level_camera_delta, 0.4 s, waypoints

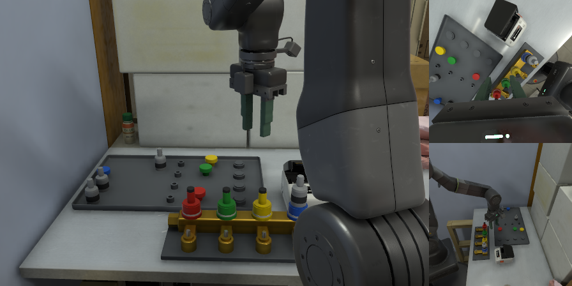R 80 271 719, 1 100 -1, 61 -1 -79, 41. Base. Camera 1228, 0 39 92, 100 1 0

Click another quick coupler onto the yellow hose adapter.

R383538611501499501500 B500500500
